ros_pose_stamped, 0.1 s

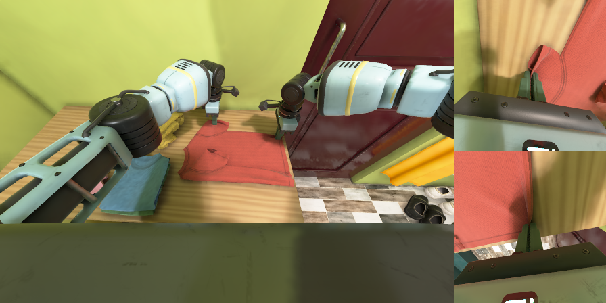R 573 -205 14, 0 -1 -100, 100 -3 0, 3. L 655 54 14, 0 1 -100, -100 3 0, 4. Base. Head 0 56. Camera 177 0 485, 56 0 -83, 0 -100 0
right_pose: {position: {x: 0.5731, y: -0.2055, z: 0.0144}, orientation: {x: 0.719, y: 0.695, z: -0.005, w: 0.004}}
right_gripper: {position: 0.0034}
left_pose: {position: {x: 0.6554, y: 0.0542, z: 0.0144}, orientation: {x: -0.696, y: 0.718, z: 0.004, w: 0.002}}
left_gripper: {position: 0.0044}
base: {forward: 0.0000, left: 0.0000, turn_left: 0.000}
head: {pan: 0.001, tilt: 0.976}

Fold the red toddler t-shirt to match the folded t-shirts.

right_pose: {position: {x: 0.5730, y: -0.2056, z: 0.0113}, orientation: {x: 0.719, y: 0.695, z: -0.006, w: 0.004}}
right_gripper: {position: 0.0059}
left_pose: {position: {x: 0.6555, y: 0.0544, z: 0.0114}, orientation: {x: -0.696, y: 0.718, z: 0.004, w: 0.002}}
left_gripper: {position: 0.0064}
base: {forward: -0.0001, left: -0.0001, turn_left: 0.000}
